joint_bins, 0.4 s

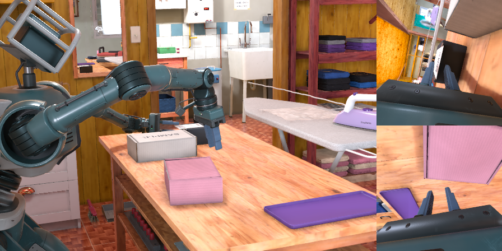R joints 120 17 -118 73 -63 72 30, 574 -83 173, 19 6 -98, -30 95 0, 30. L joints 74 69 -121 34 53 57 -30, 556 673 72, 98 -18 -7, -7 -2 -100, 25. Torso joints 270. Base. Camera 243 -1706 577, 15 97 -20, 99 -16 -3

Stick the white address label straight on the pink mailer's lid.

128 127 128 127 128 128 128 69 126 126 128 125 129 129 129 0 128 128 128 128
